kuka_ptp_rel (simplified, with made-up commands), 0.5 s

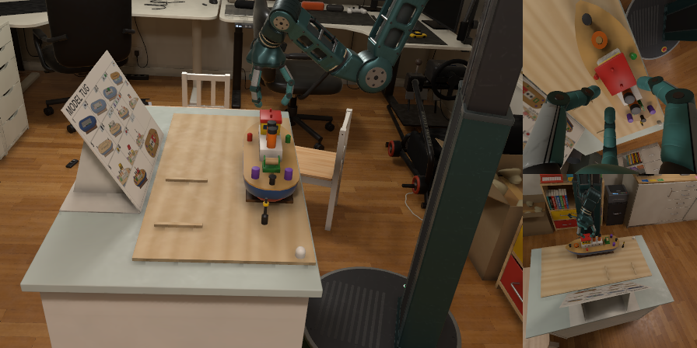R joints -22 9 119 -34 -106 -132, 422 81 210, -2 4 -100, -74 67 4, 54, tips 0 -26 152, 47 27 153, -23 13 153. Torso joints 786. Base. Camera 105 1292 716, 21 -84 -51, -96 -28 6

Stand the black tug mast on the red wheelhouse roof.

PTP_REL {A1 -16.03, A2 0.67, A3 -4.52, A4 -3.88, A5 -1.24, A6 8.35}
GRIP(35.0)
SET_thumb({thumb_x 0.0, thumb_y 2.4, thumb_z 0.1})
SET_index({index_x -16.2, index_y -8.8, index_z 0.1})
SET_middle({middle_x 1.9, middle_y -1.3, middle_z 0.2})
